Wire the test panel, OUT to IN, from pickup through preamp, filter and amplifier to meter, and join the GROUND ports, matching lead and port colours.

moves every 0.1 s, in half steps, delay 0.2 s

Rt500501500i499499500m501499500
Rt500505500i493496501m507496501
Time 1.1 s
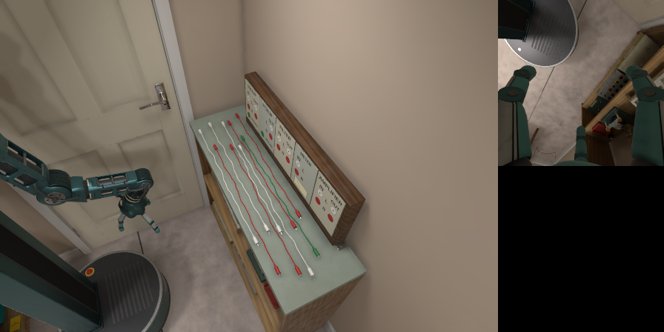C550 R387764402500600500590500544148t500416653i573542653m427542653e349679383

Rt500524506i476486506m524486506
Rt500535507i476486505m524486505
Rt500535505i476486503m524486503
Rt500539497i476486499m524486499
Rt500541489i477487497m523487497
Rt500540482i478487495m522487495
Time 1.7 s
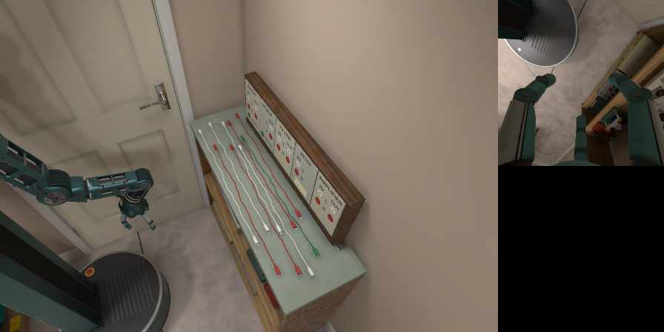C550 R387764402500600500590500544081t500455660i544525658m456525658e349679383

Rt500536477i483490496m517490496
Rt500530472
Rt500524476
Rt500518479
Rt500510483
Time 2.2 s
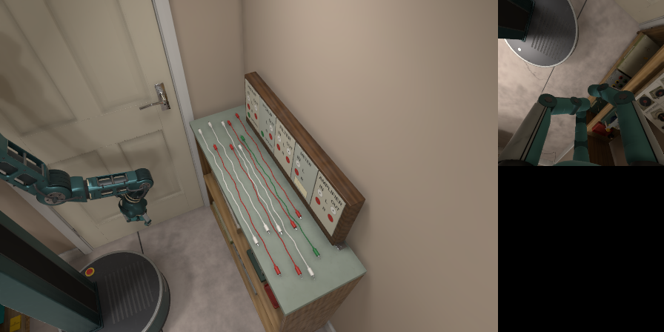C550 R387764402500600500590500544018t500512632i517510653m483510653e349679383

hold
R507496506501498497500
R518490516504498494500
R532482532505496487500
R546474547507492481500
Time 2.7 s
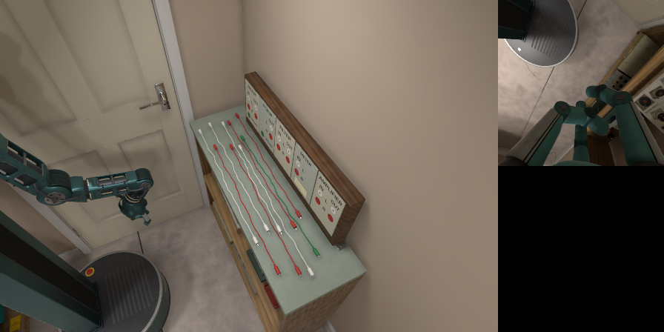C550 R388764402501600500589499545027t500530607i516509653m484509653e349679383

R554464561511490475500
R556456571514488472500
R546450578515486471500
R538446584517484470500
R528442586519484469500
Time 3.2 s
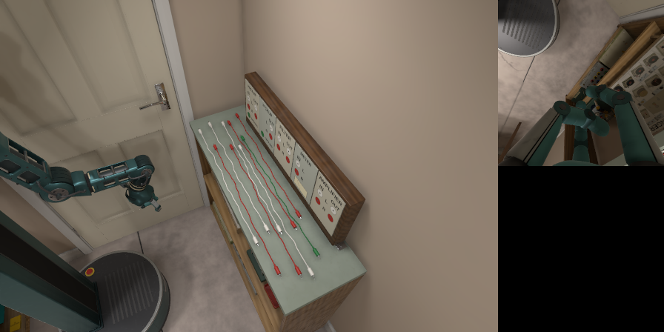C550 R400756415518598508585481550027t500530607i516509653m484509653e350679386

R516440585520484471500
R503438584522482470500
R491438583523482472500
R479434580523482474500
R469432573524482476500
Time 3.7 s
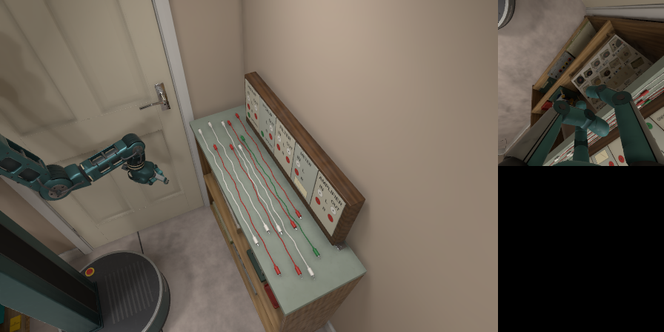C550 R406741437539588528568452555027t500530607i516509653m484509653e346679387

R459430569525480478500
R449432562525480478500
R444436551524482480500
R446440540524484485500
R455452527519486489500
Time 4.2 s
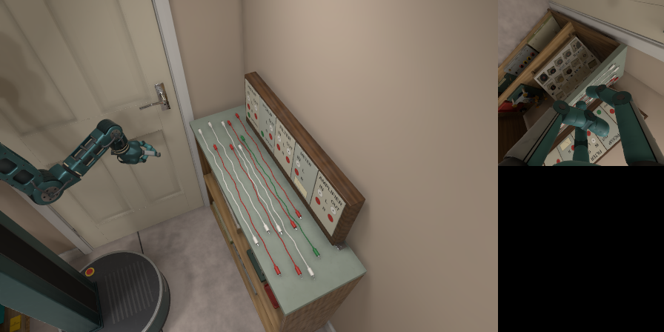C550 R397721458550567554544426551027t500530607i516509653m484509653e337681382

R468468517512490492500
R480482509507494497500
hold
hold
hold
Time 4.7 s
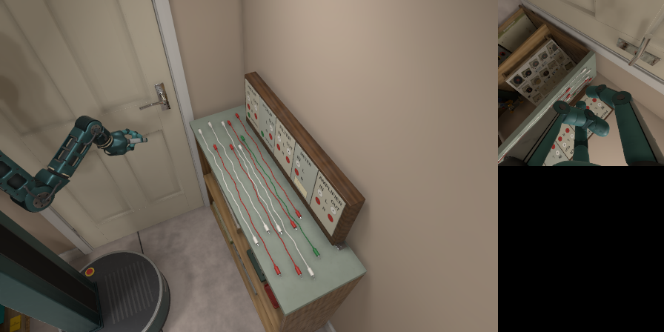C550 R388712464550556566534417545027t500530607i516509653m484509653e334682378

hold
B503500500
B510500499
B521500498
B533500496
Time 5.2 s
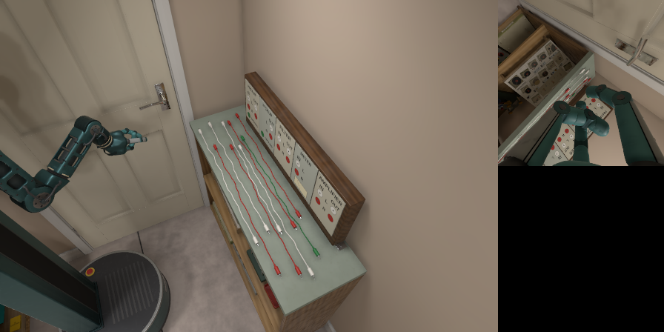C550 R388711464550556566534417545027t500530607i516509653m484509653e334682378

B543500495
B552500494
B559500494
B565500493
B568499493
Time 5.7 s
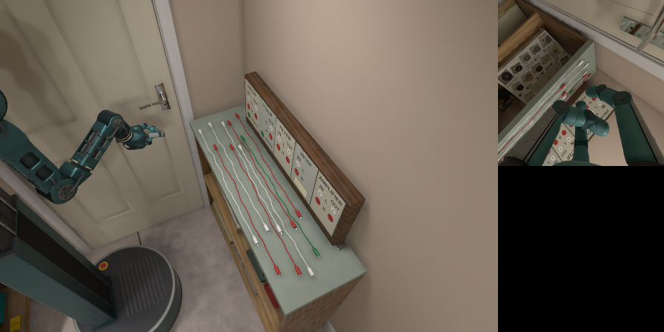C550 R411712473551556566535417544027t500530607i516509653m484509653e356682388

B571499492
B571499493
B570500495
B567500495
B561500494
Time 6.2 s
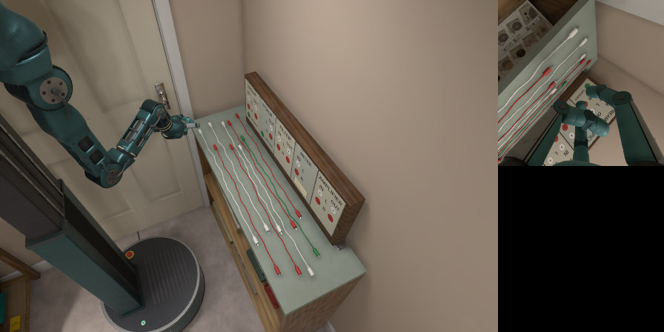C550 R443712485552556564536417543027t500530607i516509653m484509653e382682400

B555500493
B547500495
B538500496
B527500496
B517500498
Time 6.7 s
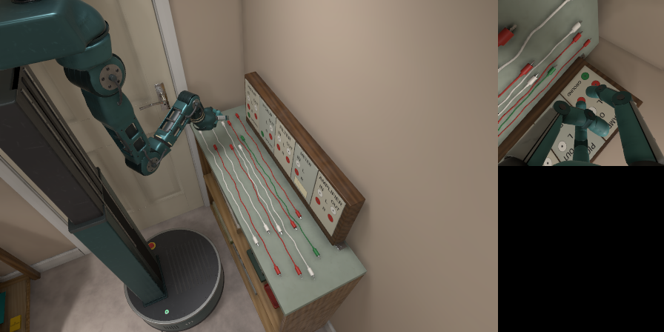C550 R471712495553556563537417543027t500530607i516509653m484509653e410682412

hold
hold
hold
R497498499
hold
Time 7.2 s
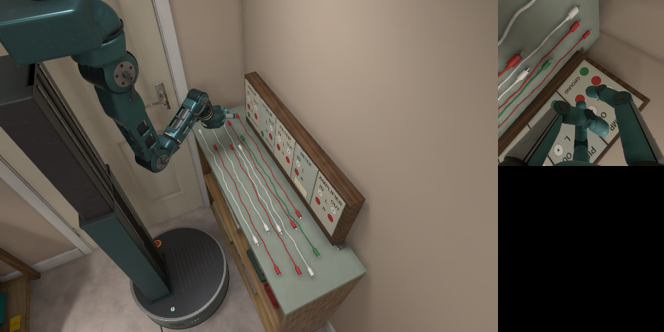C550 R477712497554556563537417543027t500530607i516509653m484509653e418682415

hold
hold
hold
hold
hold
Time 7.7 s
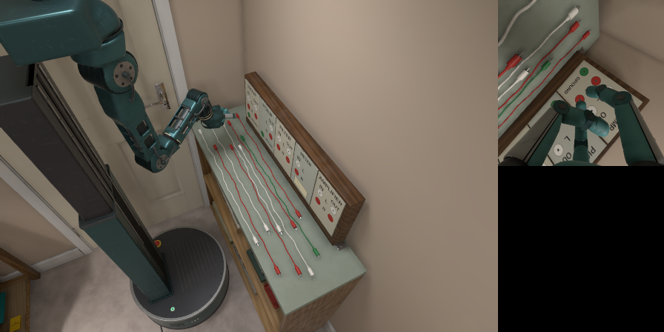C550 R477712497553556563537417543027t500530607i516509653m484509653e417682415

R504506500500492500500
R512516501498482501500
R518526501496468502500
R524534500496458502500
R529542500496448502500
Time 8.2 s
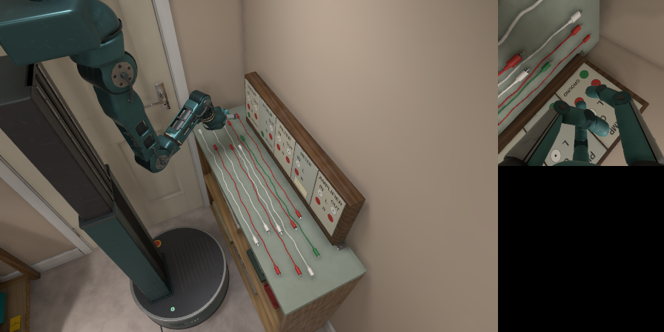C550 R478714497545557568532418548027t500530607i516509653m484509653e418682415

R529546502495444502500
R533546505494442501500
R533548505494442501500
R533548505494440501500
R529548507493442499500
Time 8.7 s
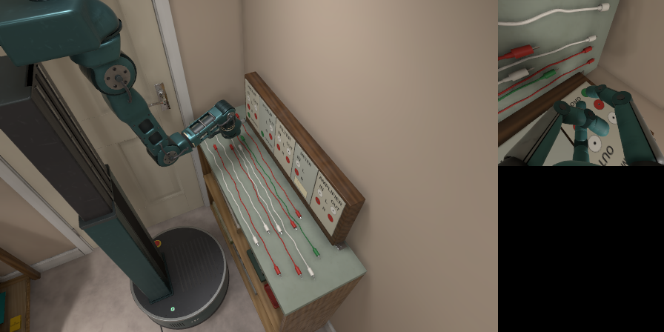C550 R484725498512560579509420559027t500530607i516509653m484509653e426680421

R527550507493446499500
R522554505495456498500
R514550502495472498500
R504544500497486499500
R499526498
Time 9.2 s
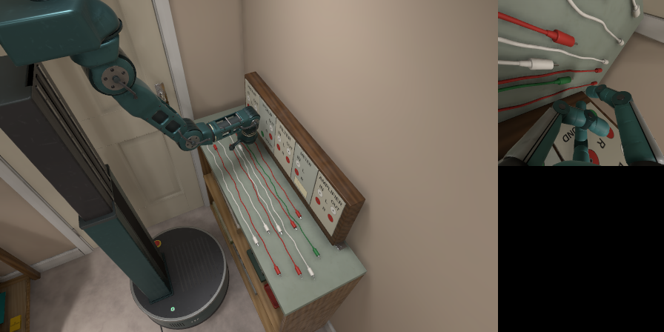C550 R491739500475564573480423560027t500530607i516509653m484509653e448672433

R499510498
hold
hold
hold
hold
R502516499497502499500
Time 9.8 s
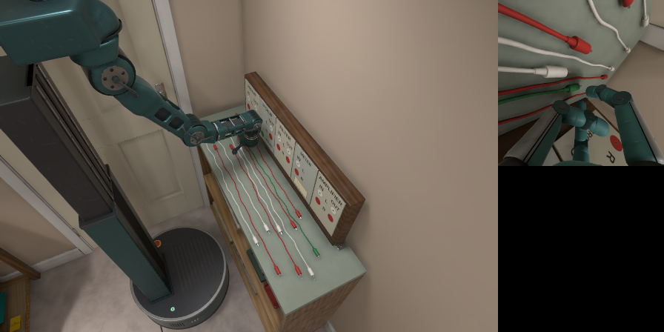C550 R491743500474564572478423560027t500530607i516509653m484509653e450671434

R504532500497506499500
R504538500
R504532500500504500500
R502526499
R500518500
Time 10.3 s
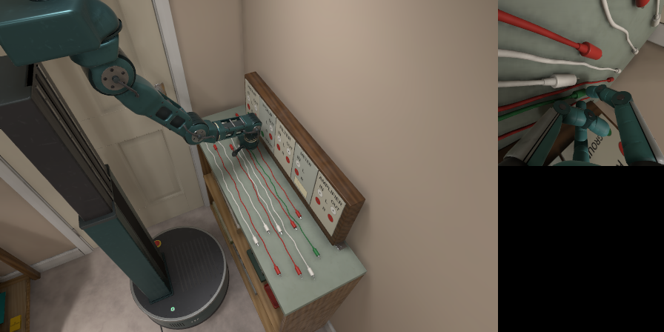C550 R491749500476565572480424562027t500530607i516509653m484509653e453669436

R499518498
Ri498499499m498501501
Ri497498499m498501502
Ri496498499m497502502
Ri489494500m508495501
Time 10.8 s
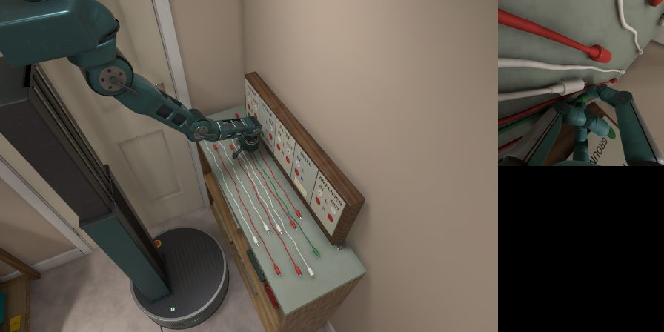C550 R492750500477564573480423560027t500530607i516509653m485509652e454668437

Ri482490491m518490490
Rm517490490
Rm516491490
hold
hold
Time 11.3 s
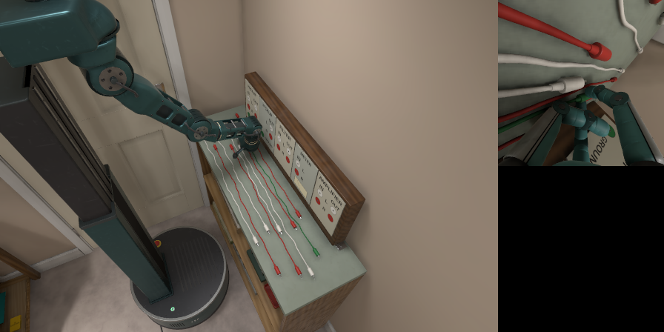C550 R492749500477563574480423560022t500530607i513508652m489507651e454668437

hold
hold
hold
hold
R495516494
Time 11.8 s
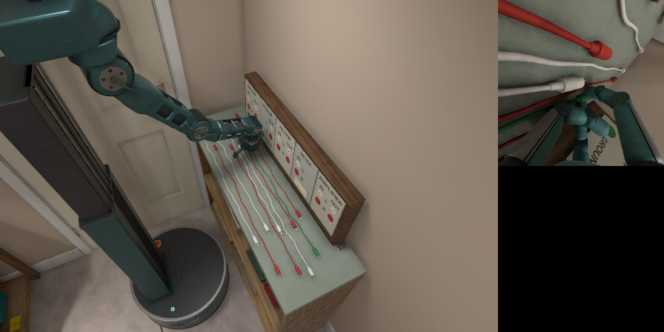C550 R492749500477563574480423560022t500530607i513508652m489506651e454668437

R495510494
R495506494
R495500494
R496490495
R497482497
R498484501m515491492
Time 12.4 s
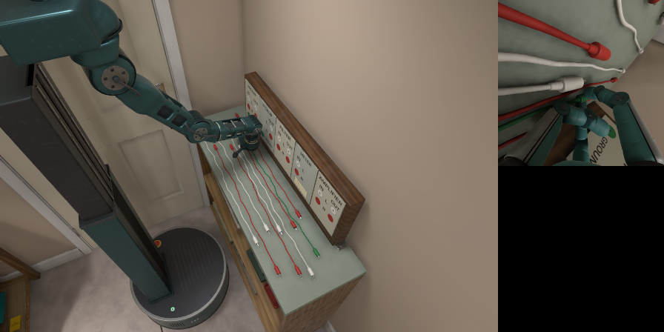C550 R492749500477565573480424562021t500530606i513507652m489506651e452669436

R497494499
Rt500500499
Rm515491491
R500496500
R499478498500504500500
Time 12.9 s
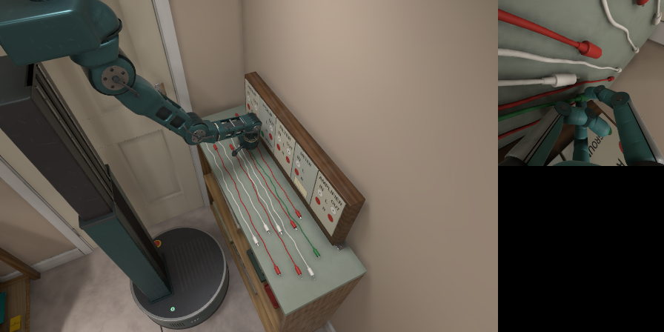C550 R492747500477565572480424562021t500530606i513508652m490506651e451670435

R498462495500510500500
R488456499500524500500
R477462504500538500500
R470474511500550500500
R470482516500556500500
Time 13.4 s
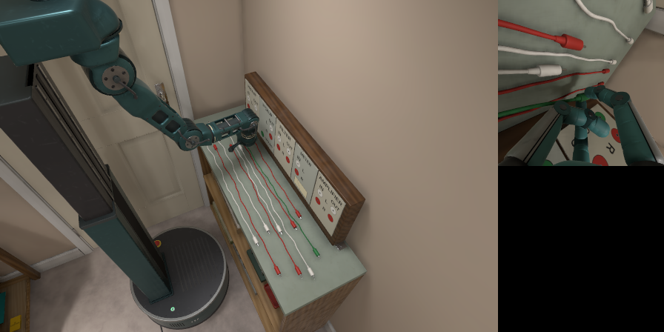C550 R491739499485565574488424564021t500530606i513508652m490506651e445673432

R474486520503560501500
R480488524503560501500
R481488526500560500500
R484486527500560500500
R484486527501560502500
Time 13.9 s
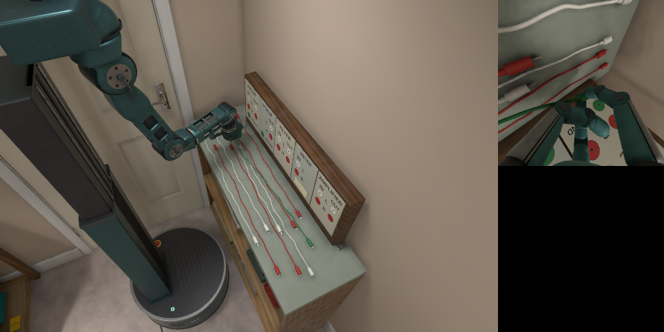C550 R485734505527565571523424561021t500530606i513508652m490506651e429679426

R486488528501560502500
R490488531500560500500
R495488533500558500500
R505490535500554500500
R516492535501546502500
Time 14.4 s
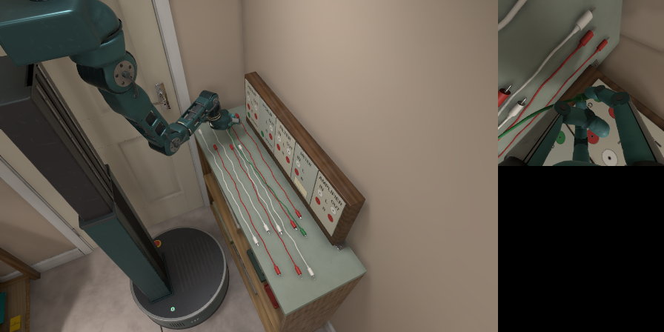C550 R482731511557565550549424544021t500530606i513508652m490506651e426679431

R527498530501530502500
R532504523500516500500
R525504511500506500500
hold
hold
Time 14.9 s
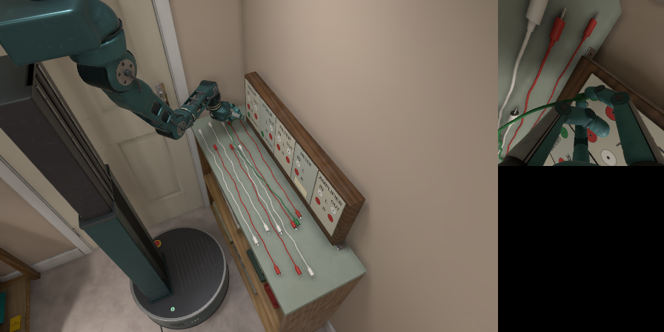C550 R488731518569565531559424527021t500530606i513508652m490506651e431673445

hold
hold
hold
R506502504500496500500
R513502505500492500500
R516500506500492500500
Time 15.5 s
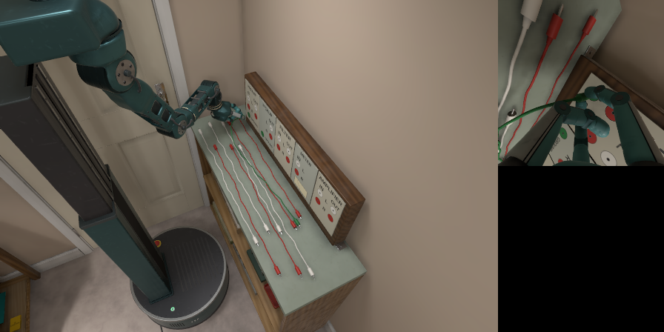C550 R488731518569565532559424527021t500530606i513508652m490506651e431673445

R513500505
R509500505
R509500505
R511498506
hold
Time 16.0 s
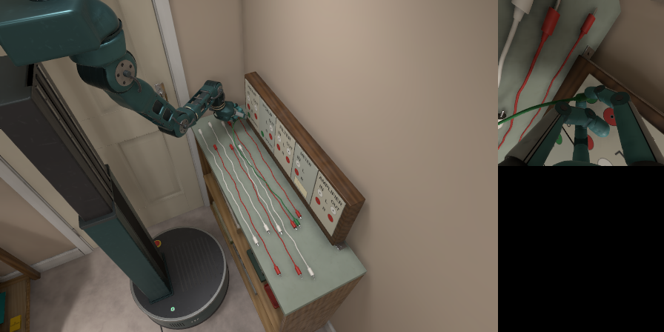C550 R491731519567566535558425530021t500530606i513508652m490506651e433672446

R511500506
R511500506
hold
hold
hold
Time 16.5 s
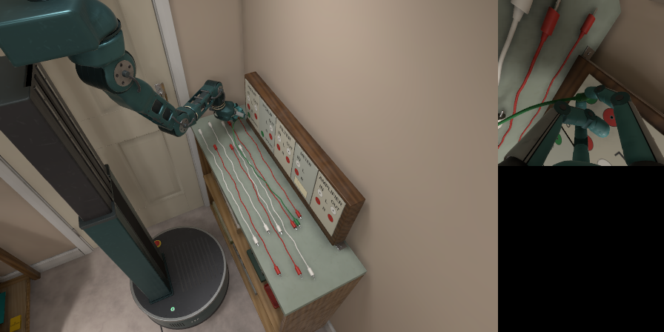C550 R491731519567566535558425531021t500530606i514508652m491505651e433672447

R508500503
R503500501
R497500499
R492500497
R492500497
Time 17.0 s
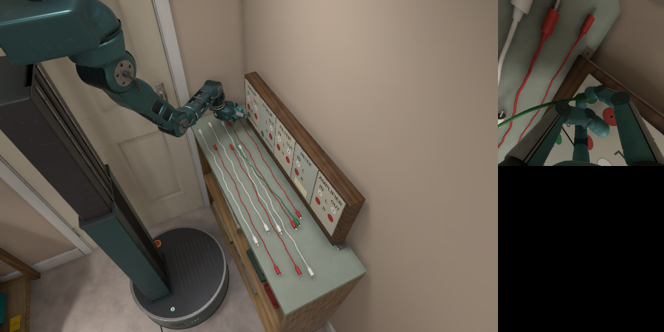C550 R491731519567565535558424530021t500530606i514508652m491505651e433672446

hold
R497498499
hold
hold
hold
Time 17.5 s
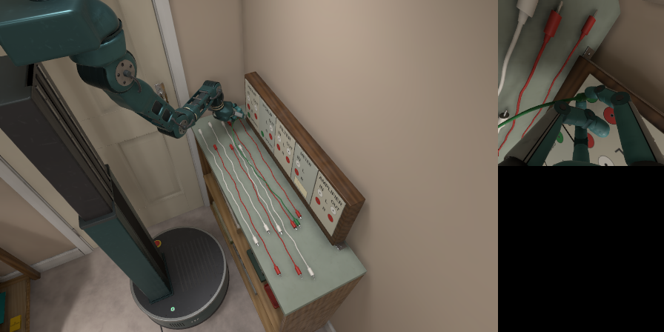C550 R490731519567565535558424530021t500530606i514508652m490506651e432673445

R501498502
R501494502
R506494504
R509498505
R511500504
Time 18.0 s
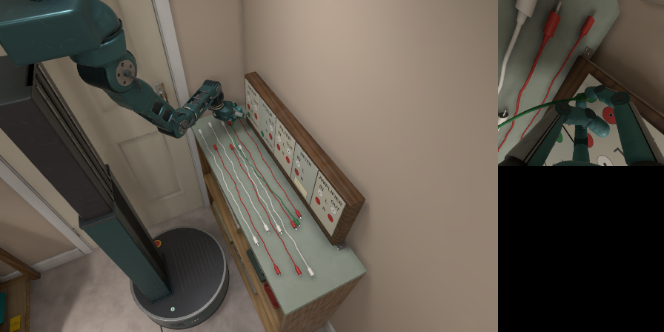C550 R490730519567565535558424530021t500530606i514508652m490506651e432673445

R508500503
R511500504
R513500505
hold
hold
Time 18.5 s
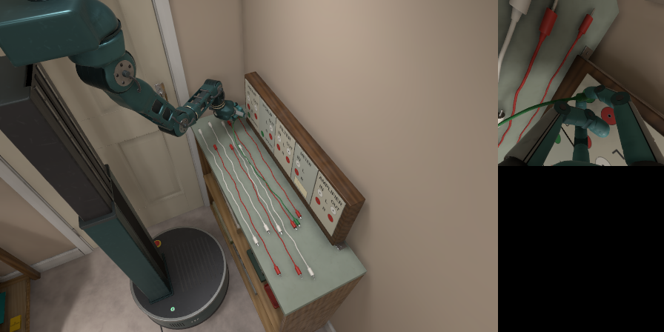C550 R491730519567566535558425531021t500530606i514508652m491505651e433672447

hold
R508500503
R503500501
R497500497
R491500495
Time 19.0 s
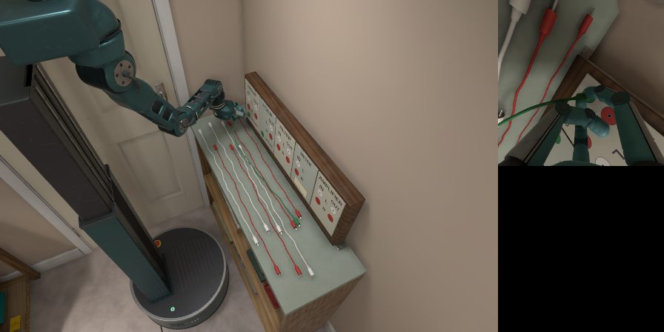C550 R491730519567565535558424530021t500530606i514508652m491505651e433672446

hold
hold
hold
hold
hold
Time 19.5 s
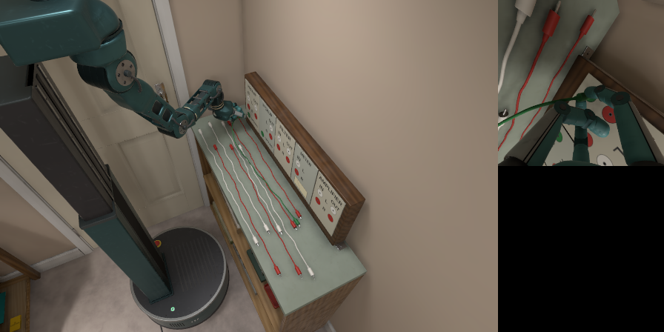C550 R490730519567565535558424530021t500530606i514508652m491505651e432673445

hold
R503504497
R504504494
R507504497
R510500502
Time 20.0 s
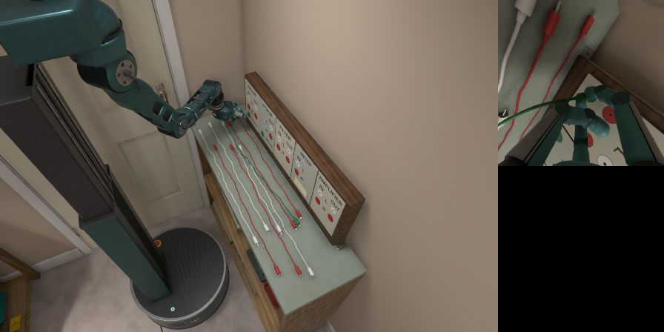C550 R490731519567565535558424530021t500530606i514508652m491505651e432673445

R511500504
R511500504
R508500503
R508500503
hold
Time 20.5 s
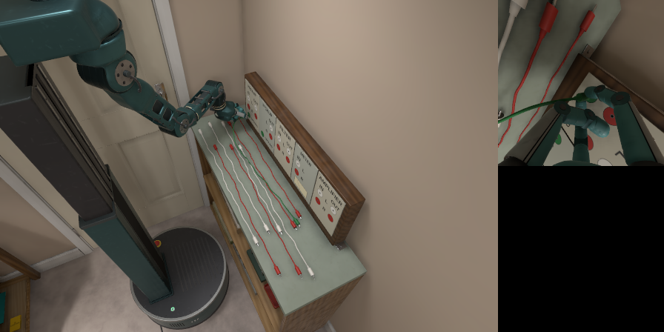C550 R492731519567566535558425530021t500530606i514508652m491505651e433672446

hold
R511498506
R516498510
R518498511
R515500509
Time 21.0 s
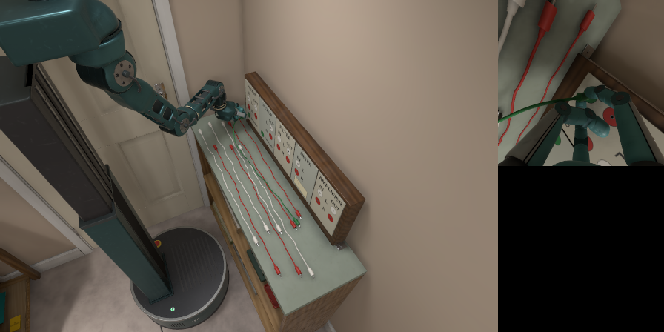C550 R493731519567566535558425530021t500530606i514508652m491505651e434672447

R514498507
hold
R509500505
R506500504
R505500502
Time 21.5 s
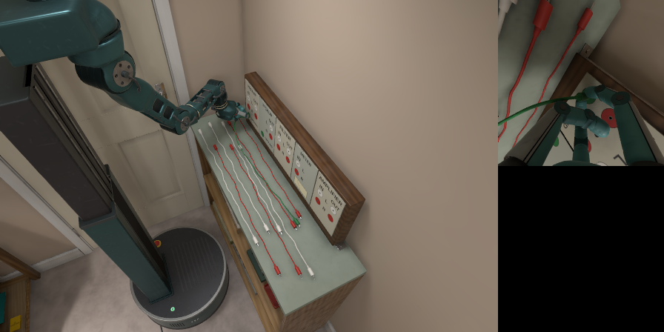C550 R493731520567566535558425531021t500530606i514508652m492505650e435671448

hold
hold
Ri502501500m497501498
Ri504502500m491505499
Ri504502500m490506499
Rt500500501m490505498
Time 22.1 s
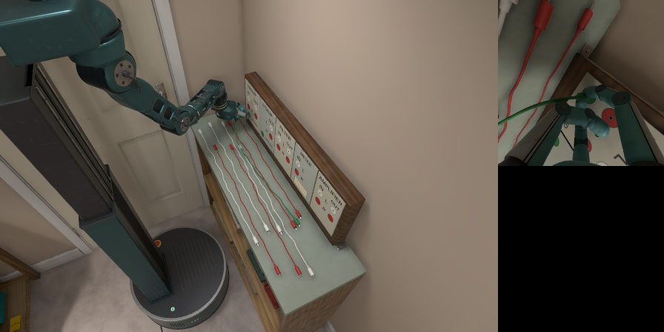C550 R493731520567566535558424530023t500530606i516509652m490506649e434671447

Ri500500501m495503502
Ri499499501m499501503
Ri498499501m501499503
Rm503498502
Ri499500500
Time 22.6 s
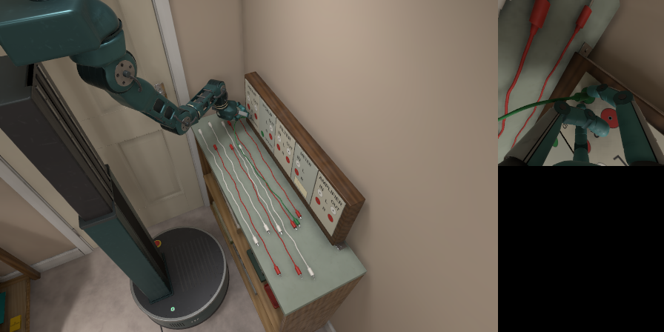C550 R494731520567565535558424530031t500530607i517510653m481511651e435671448

Rm502499500
Ri500500499
Rm500500499
R497500499m499501500
R485502496500504500500
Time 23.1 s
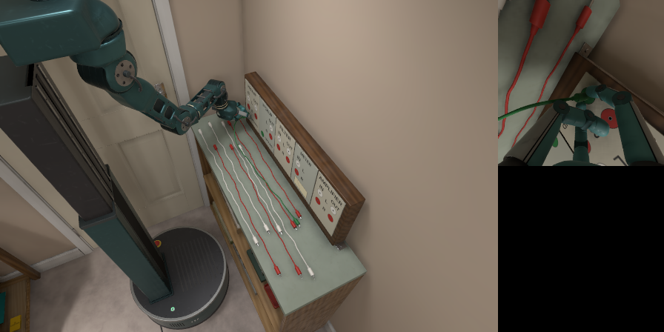C550 R494731520567565535558424530028t500530607i516509653m484509652e435671448

R473506493501506497500i501501500
R467508491501508497500m500500501
R469506490501508497500
R480502494
R492502497
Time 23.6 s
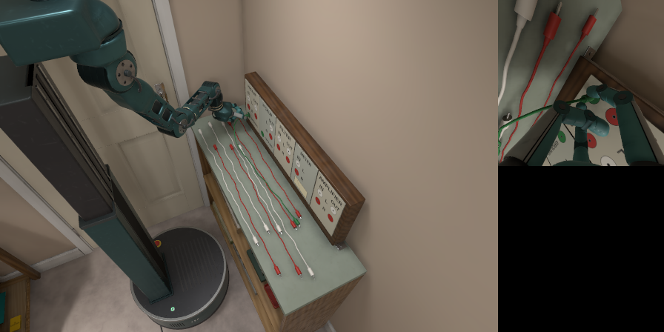C550 R489732519569564532558424527030t500530607i517510652m482510652e432673446

hold
hold
R500498500
R500496500
hold
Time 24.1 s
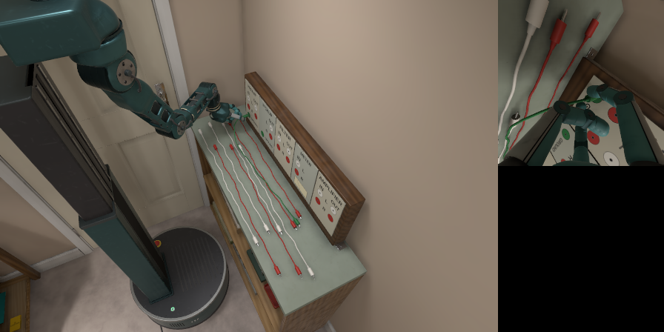C550 R487732518570564531558423526029t500530607i517510652m483510652e430673445

hold
hold
Ri491495500m508495500
Ri488493498m512493498
Ri488493497m512493497
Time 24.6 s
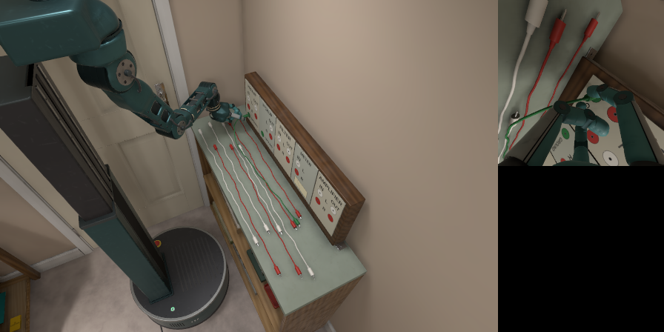C550 R487732518570564531558423526029t500530607i517510652m483510652e430673445

Rm509495497
Ri490495496m513493494
Ri486492493m516491491
Rt500500499i483490489m518490489
Ri481489487m519489487
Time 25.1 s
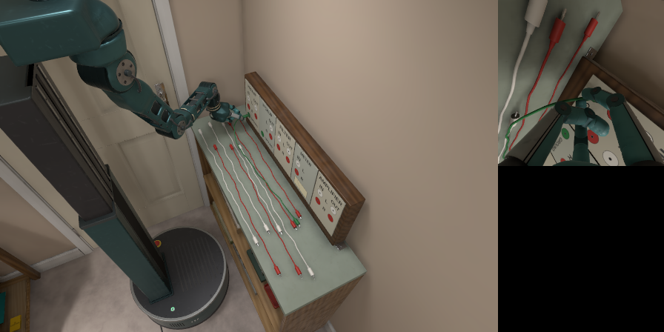C550 R487732518570564531558423526017t500530607i509505653m491505653e430673445

Ri480489486m520489486
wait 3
R505498502
R511496504
R516494506
R522494510t500500501i495497497m506497497
R526494514t500500499i491495494m510494494
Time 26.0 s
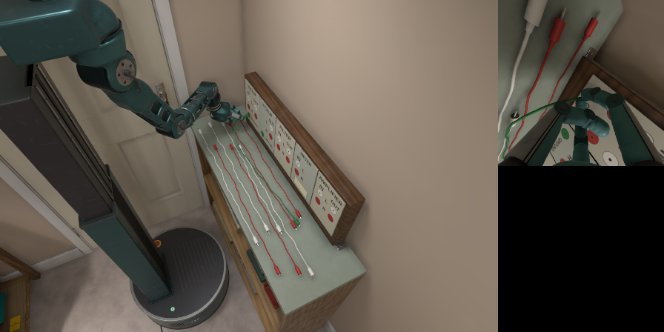C550 R488732518570565531559424527015t500530606i508505652m492505652e431673445

R532492516i488493492m513492492
Ri484491490m517490489
Ri482490489m518490489
R515498509t500500501
R509498505
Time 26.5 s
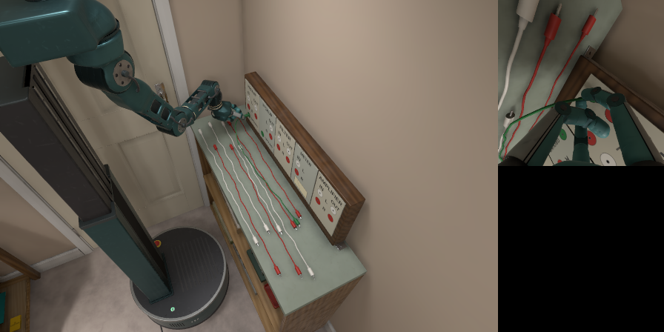C550 R489731518569565531559424527016t500530605i508505651m492505651e432672447

R503500503
R501500502
R501500502
Rt500500501i494497498m506497498
Rt500499499i490494495m510494495
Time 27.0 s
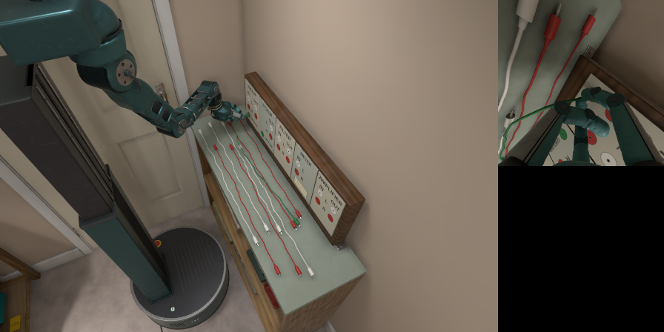C550 R489731518570564531559423526016t500530606i508505652m492505652e431673446

R503500501i487492493m514492493
Ri497498496m503498496
Ri503502498m497502498
Rt500500501i509505499m490506499
Ri510506499m490506499
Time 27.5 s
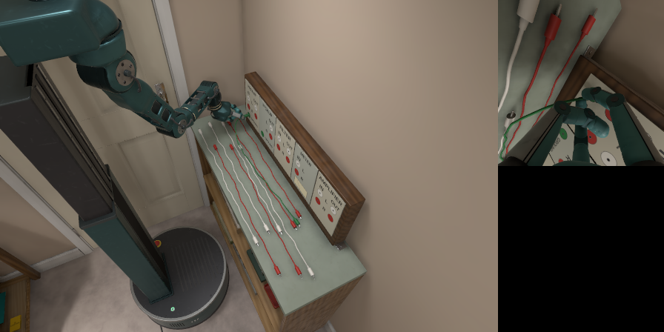C550 R489731518570564531558423526017t500529605i510506651m490506651e431673446

Rt500501501i507504501m492505501
Ri500500502m500500502
Ri497498502m504498502
Ri496498501m505497501
hold
